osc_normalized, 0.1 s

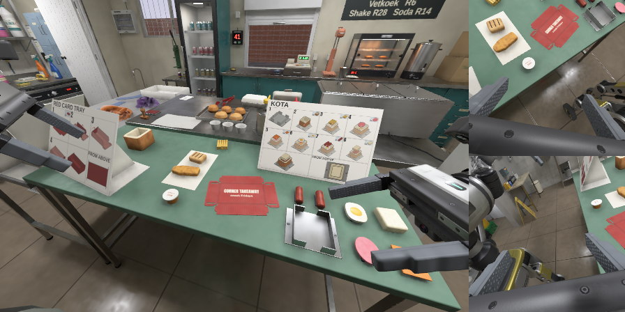R 314 -67 282, -31 88 -36, 95 25 -20, 110. L 260 430 313, 45 -36 -82, -67 -74 -4, 110. Base. Head 22 35. Camera 121 33 483, 76 31 -57, 38 -93 0

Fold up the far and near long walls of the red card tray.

[0.000, 0.000, 0.000, 0.000, 0.000, 0.000, -1.00, 0.000, 0.000, 0.000, 0.000, 0.000, 0.000, -1.00, 0.059, 0.000, 0.090, 0.000, 0.000]
